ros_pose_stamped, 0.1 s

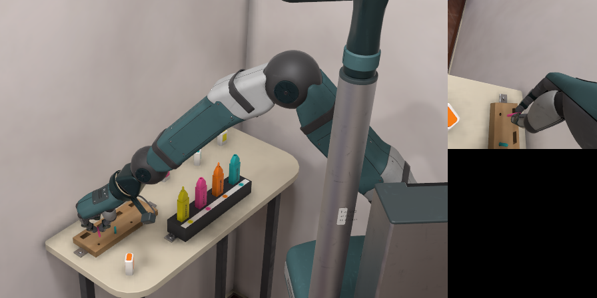R 305 576 65, 35 2 -94, -4 100 0, 0, tips 15 39 124, 16 55 125, 6 44 68. Base. Camera -905 455 1083, 82 -10 -56, -10 -99 3
pose: {position: {x: 0.3047, y: 0.5761, z: 0.0647}, orientation: {x: -0.022, y: 0.984, z: 0.004, w: 0.179}}
gripper: {position: 0.0000}
thumb: {thumb_x: 0.0153, thumb_y: 0.0386, thumb_z: 0.1238}
index: {index_x: 0.0161, index_y: 0.0554, index_z: 0.1251}
middle: {middle_x: 0.0062, middle_y: 0.0437, middle_z: 0.0684}
base: {forward: 0.0000, left: 0.0000, turn_left: 0.000}

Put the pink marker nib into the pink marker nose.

pose: {position: {x: 0.3142, y: 0.5558, z: 0.0975}, orientation: {x: -0.003, y: 0.984, z: 0.006, w: 0.177}}
thumb: {thumb_x: 0.0154, thumb_y: 0.0407, thumb_z: 0.1231}
index: {index_x: 0.0166, index_y: 0.0539, index_z: 0.1247}
middle: {middle_x: 0.0062, middle_y: 0.0435, middle_z: 0.0689}
base: {forward: 0.0001, left: 0.0000, turn_left: 0.000}
